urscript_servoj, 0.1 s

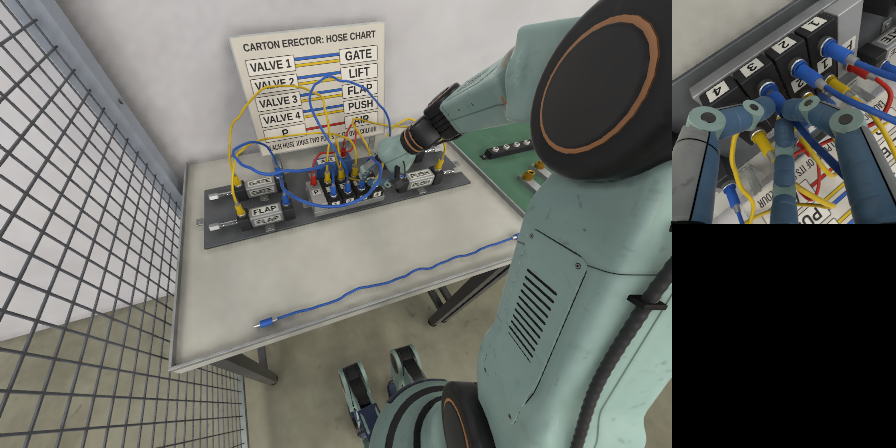R joints 20 11 105 49 51 -88, 504 -38 108, 37 44 -82, 68 48 56, 8, tips 0 -17 147, 9 1 144, -8 5 145. Torso joints 161. Base. Head -17 53. Camera 51 188 553, 58 -18 -80, -29 -96 0
servoj([0.3430, 0.1942, 1.8323, 0.8533, 0.8877, -1.5299])
rq_move(240)
set_thumb([0.000, -0.017, 0.147])
set_index([0.009, 0.001, 0.144])
set_middle([-0.008, 0.005, 0.145])
set_torso([0.161])
set_base([0.000, 0.000, 0.0000])
set_head([-0.2973, 0.9231])

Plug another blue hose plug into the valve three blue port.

servoj([0.3406, 0.2031, 1.8371, 0.8587, 0.8773, -1.5391])
rq_move(255)
set_index([-0.001, 0.001, 0.139])
set_middle([0.001, 0.001, 0.139])
set_base([0.000, 0.000, 0.0002])
